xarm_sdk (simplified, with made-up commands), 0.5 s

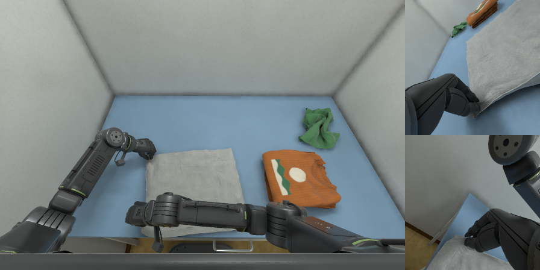R 232 203 854, 0 10 -100, 14 99 9, 0, tips 12 32 105, 18 42 105, 2 40 106, -11 38 102, -23 39 92. L 491 227 820, -1 4 -100, -41 91 4, 0, tips 12 -31 105, 16 -44 106, 4 -43 106, -10 -39 102, -23 -40 92. Base. Head 0 54. Camera 126 2 1499, 58 0 -82, 0 -100 0
right.set_servo_cartesian([231.7, 203.5, 854.3, 174.6, -1.0, 172.0])
right.set_gripper_position(0)
right.move_thumb(12.5, 31.9, 104.9)
right.move_index(18.2, 41.6, 105.2)
right.move_middle(2.5, 39.7, 106.5)
right.move_ring(-10.8, 38.2, 102.2)
right.move_little(-23.3, 39.4, 91.8)
left.set_servo_cartesian([491.1, 226.9, 820.0, 177.5, 0.3, -155.8])
left.set_gripper_position(0)
left.move_thumb(11.9, -31.4, 105.4)
left.move_index(16.2, -43.6, 105.9)
left.move_middle(3.6, -43.2, 105.6)
left.move_ring(-10.1, -38.7, 101.8)
left.move_little(-22.7, -40.4, 92.1)
base.move(0.0, 0.0, 0.0)
head.move(0.0, 54.5)

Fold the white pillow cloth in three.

right.set_servo_cartesian([230.9, 203.0, 854.4, 174.6, -1.0, 172.0])
right.move_thumb(13.9, 47.9, 98.5)
right.move_index(16.8, 33.8, 102.0)
right.move_middle(3.7, 34.0, 103.5)
right.move_ring(-10.8, 38.9, 102.2)
right.move_little(-23.0, 39.9, 91.8)
left.set_servo_cartesian([500.6, 213.5, 853.1, 174.9, 1.8, -155.8])
left.move_thumb(13.7, -48.7, 99.4)
left.move_index(16.3, -33.1, 101.8)
left.move_middle(3.3, -38.1, 103.5)
left.move_ring(-10.0, -38.5, 101.7)
left.move_little(-23.1, -41.2, 92.1)
